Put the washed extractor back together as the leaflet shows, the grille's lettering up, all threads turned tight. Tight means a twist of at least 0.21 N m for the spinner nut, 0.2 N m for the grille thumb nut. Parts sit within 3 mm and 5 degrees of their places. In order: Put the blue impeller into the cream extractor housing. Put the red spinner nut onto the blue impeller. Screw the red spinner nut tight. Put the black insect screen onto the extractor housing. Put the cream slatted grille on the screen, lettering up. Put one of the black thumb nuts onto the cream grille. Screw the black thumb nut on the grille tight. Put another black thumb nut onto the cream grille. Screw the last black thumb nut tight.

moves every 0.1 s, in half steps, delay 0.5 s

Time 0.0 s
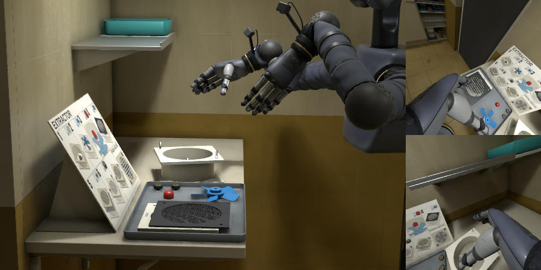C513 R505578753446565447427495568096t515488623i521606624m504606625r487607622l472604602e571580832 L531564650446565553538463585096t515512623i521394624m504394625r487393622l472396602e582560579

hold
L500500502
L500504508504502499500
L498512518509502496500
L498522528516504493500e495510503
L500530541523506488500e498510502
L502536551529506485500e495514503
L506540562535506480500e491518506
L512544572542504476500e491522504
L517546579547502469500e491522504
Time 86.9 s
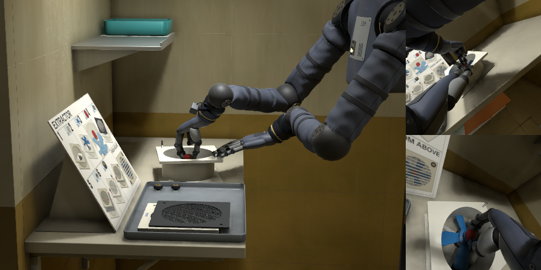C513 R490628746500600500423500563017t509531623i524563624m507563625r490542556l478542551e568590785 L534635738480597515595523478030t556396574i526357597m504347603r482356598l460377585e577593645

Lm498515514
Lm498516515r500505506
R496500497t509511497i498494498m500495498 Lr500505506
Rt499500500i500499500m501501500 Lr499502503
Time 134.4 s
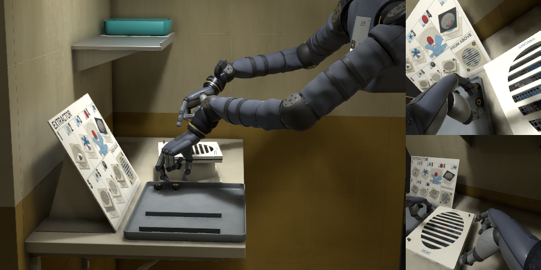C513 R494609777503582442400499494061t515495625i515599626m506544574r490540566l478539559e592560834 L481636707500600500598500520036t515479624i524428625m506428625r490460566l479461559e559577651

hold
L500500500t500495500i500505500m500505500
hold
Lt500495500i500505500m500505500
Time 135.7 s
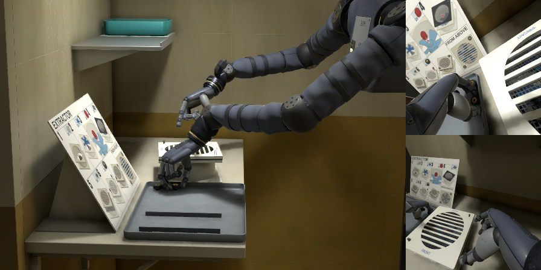C513 R494609777503582442400499494061t515495625i515599626m506544574r490540566l478539559e592560834 L481639707500600500598500520020t515472625i524437626m506436626r490460566l479461559e559578652

Lt501488497r500500497l501499498
Lr500500497l501500498
Lm500507498r500500497l500500498
hold
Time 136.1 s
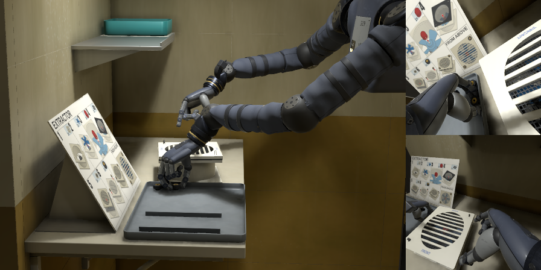C513 R494609777503582442400499494061t515495625i515599626m506544574r490540566l478539559e592560834 L481639707500600500598500520018t515471624i524439625m507437625r490460565l479461558e560578652

Lr500499497l500500498
L500486500
L502462500502500500500
L511440506502498500500t500488497r500499498l500499498e490488480
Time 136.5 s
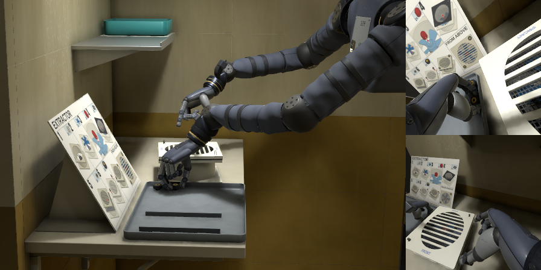C513 R494609777503582442400499494061t515495625i515599626m506544574r490540566l478539559e592560834 L481639707500600500598500520017t515470624i524439625m506437625r490460561l479460555e560578652

L531428518500496500500
L547424530500494500500i499506498m500507497
L556426536500492500500t501485496i499507498m500508497r499499499l500499499
L561430541500492498500t501484495m500509496
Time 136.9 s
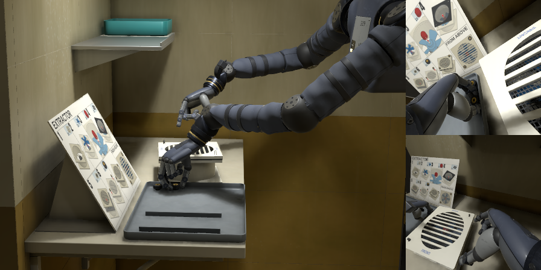C513 R494609777503582442400499494061t515495625i515599626m506544574r490540566l478539559e592560834 L481637707500600500598500520017t515470624i524439625m506437626r490459558l479461553e559577651

L564434546500492498500t501483495i499508498r499498499l500499500e488484520
L565448552l500499500e473466521
L566466558498496500500e468456526
L558486556498500498500e473458531
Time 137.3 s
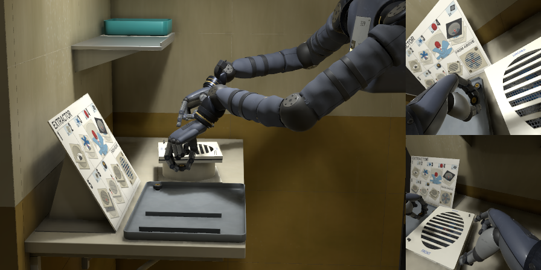C513 R494609777503582442400499494061t515495625i515599626m506544574r490540566l478539559e592560834 L488622711499600501597501524018t515470624i524439625m506437625r490459557l478460551e558576649

L544502547498504498500e483468525
L527510530e491482516
L510508512500502500500
L502502502
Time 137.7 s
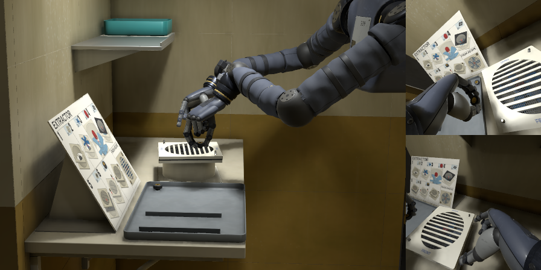C513 R494609777503582442400499494061t515495625i515599626m506544574r490540566l478539559e592560834 L502610721499600501596500528017t515470624i524439625m506437625r489457556l478458551e554570653

hold
hold
L500502500
L500506500
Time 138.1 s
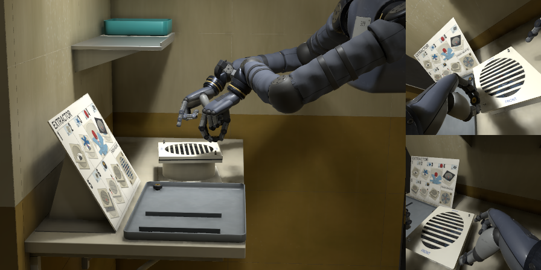C513 R494609777503582442400499494061t515495625i515599626m506544574r490540566l478539559e592560834 L510610730500600500596500527017t515470624i524439625m506437625r489457556l478458551e552566657

L500510500e500498498
L502512500e498496498
L500512500e498496498
L500512500e498498500
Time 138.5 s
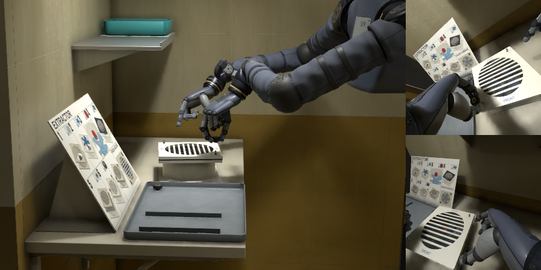C513 R494609777503582442400499494061t515495625i515599626m506544574r490540566l478539559e592560834 L510610730500600500596500526017t515470624i524439625m506437625r489457556l478458551e552566657

L500510500e498496500
L502510500e498496500
L500510500e498498498
L500512500e500502498
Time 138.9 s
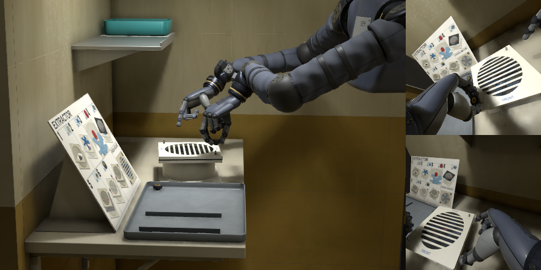C513 R494609777503582442400499494061t515495625i515599626m506544574r490540566l478539559e592560834 L510613730500600500596500526017t515470624i524439625m506437625r489457556l478458551e551566657

L500512500
L500512500
L500512500
L502512498
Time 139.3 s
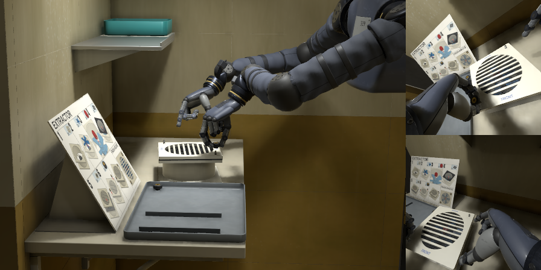C513 R494609777503582442400499494061t515495625i515599626m506544574r490540566l478539559e592560834 L510615730500600500596500526017t515470624i524439625m506437625r489457556l478458551e551565657

L502510500
L502510500
L502506500
L500498500
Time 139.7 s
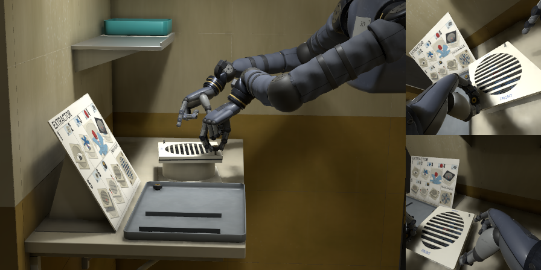C513 R494609777503582442400499494061t515495625i515599626m506544574r490540566l478539559e592560834 L510617730500600500596500527017t515470624i524439625m506437625r489457556l478458551e551566657

hold
L500500500
hold
hold
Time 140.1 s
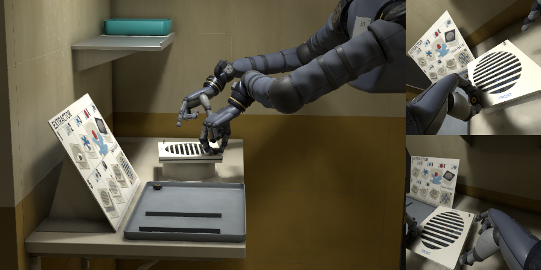C513 R494609777503582442400499494061t515495625i515599626m506544574r490540566l478539559e592560834 L510619730499600500596501526017t515470624i524439625m506437625r489457556l478458551e552567658

hold
Rt505502501i500503499m500500501
Rt533522500i502515494m500499515r500500505l500500501
Rt555550487i506527488m498529545r498509535l500499513
Rt552575468i509534480m497581544r494551554l493521540
Rt518584453i509529478m499602515r492596531l481565537
Rt487566458i506518483m501578487r494595497l479578515
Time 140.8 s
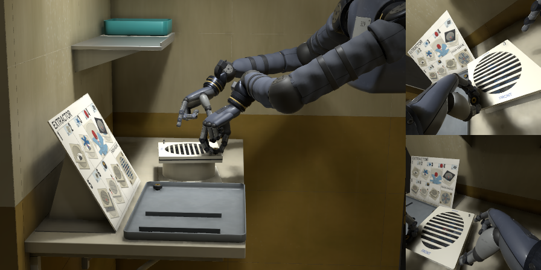C513 R494609777503582442400499494061t515495625i515599626m506544574r490540566l478539559e592560834 L510619730500600500596500526017t515470624i524440625m506437625r489457556l478458551e552567658

Rt480535477i503509490m501535481r498558477l486562488
Rt486512493m500511491l497524486
Rt493504499i501504496m500506494r500505495l502508492
R502498498504496503500t496503499m500505495r500502498l501504495 L502500500t501489497i498505498m500506498
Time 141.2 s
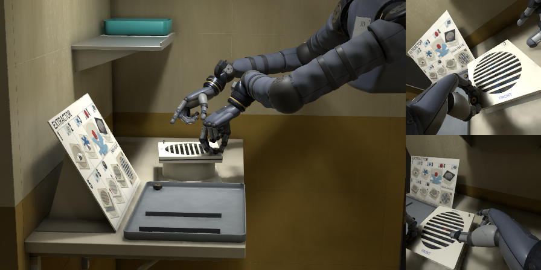C513 R494609777503582442400499494044t576553606i522630611m503593627r486564615l477545588e592560834 L510619730500600500596500526017t515470624i524439625m506437625r489457556l478458551e552567658

R503498495508488510500t497502500
R506498491511478515500t499500501i500503497l500502499
R506498489515468517500t501499501 Li499506498
R506500489518464520500t499500500i500502497l500501500
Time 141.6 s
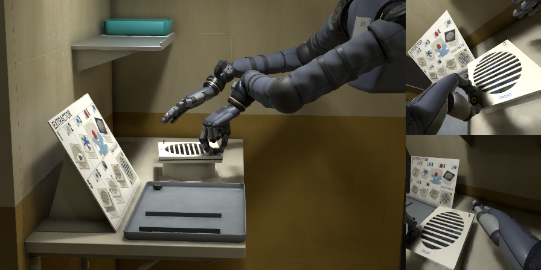C513 R494609777503582442400499494027t559602574i526640602m504650606r482643599l459618589e592560834 L510619730500600500596500526017t515470624i524439625m506437625r489457556l478458551e552567658

R507506487520462522500t499500500 Lt501488497i499507498m500507498
R509514487520460520500i500499500 Lt501489497i499506498
R509520487521460518500i500499501l500499500
R509528487519458516500t501500500
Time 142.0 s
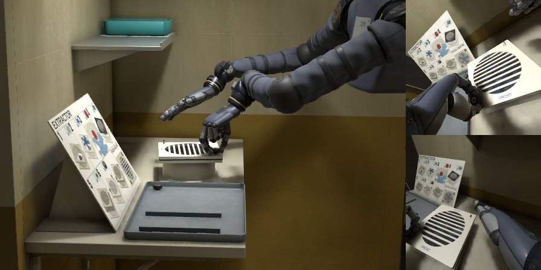C513 R495609776503585448402492482029t556604574i527643598m504654602r482645597l460623585e591561834 L510619730500600500596500526018t515470624i523439625m506436625r489457556l478458551e552567658

R509534485520456514500
R509542487520458514500
R509550487520460512500
R506550491517468507500
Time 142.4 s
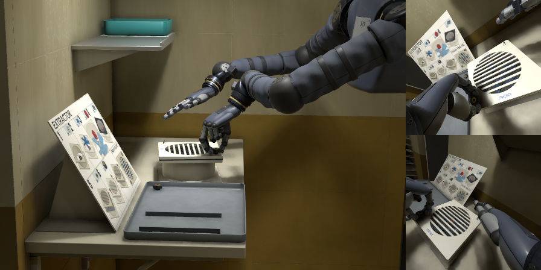C513 R497611774502593462414482453030t555604574i527643597m504654602r482645597l460623585e589564832 L510619730500600500596500526018t515470624i523439625m507436626r489457556l478458551e552567658

R503546495509482504500
R502538498504492503500
R502536498
R500530500
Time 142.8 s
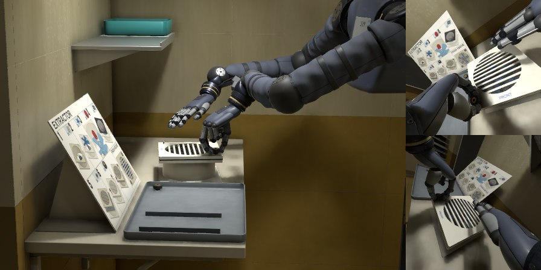C513 R499620772501597476435483426030t556604574i527643597m504654602r482645597l460622585e585568827 L510619730500600500596500526018t515470624i523439625m507436626r489457556l478458551e552567658

R500524500m500499501
R502520500r500499501 Lt501487497i499507498m499508497
Rm499496505r499498503 Lt501486496i499508497m499509496
Rr499497504 Lt501484495i499509497m499510496
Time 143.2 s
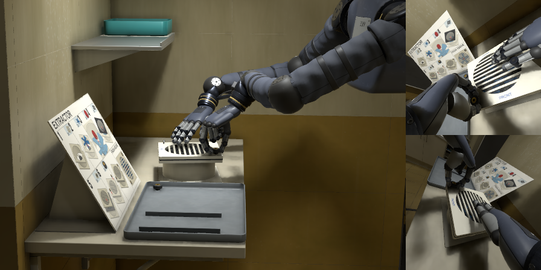C513 R499629771501598483446486417030t556604574i527643597m504654602r482645597l460622585e584572823 L510619730500600500596500526018t515470624i523439625m507436626r489457556l478458551e552567658

R502512498m498495506r499495506
R502512498505500493500m498494507r499494506
Rm498493508 L500500500500514498500
Rr498495506 L500500500500540498500
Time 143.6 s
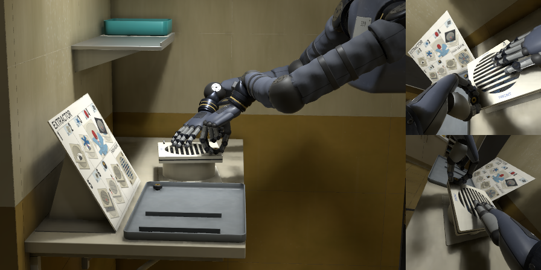C513 R499632771498598481446483418032t556604574i527644596m505657597r483648593l460622585e584574822 L510619730499600500596501526017t515470624i524438625m506436626r489457556l478458551e552567658

Rm498493508r498495505 L500500500500568500500
Rm498493508 L502500500500590500500e485472422
Rm498493509r499494507 L502500498500604498500
Rm498492509r499493508 L502502498502608498500e484452427
